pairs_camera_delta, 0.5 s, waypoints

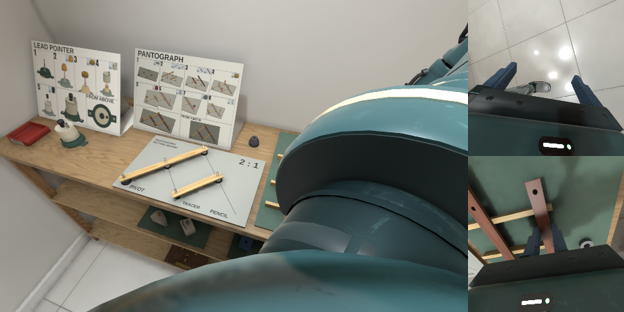R 266 136 630, 1 69 72, 95 22 -22, 23. L -297 720 528, -8 97 21, -65 -21 73, 110. Base. Head -48 46. Camera 1426, 0 -69 -72

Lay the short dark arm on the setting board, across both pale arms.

R: position x=-2 y=-12 z=-11 rotation rx=+0.0 ry=-0.9 rz=-0.9 grip=-23 | base forward=+0 left=+0 turn_left=+0.0
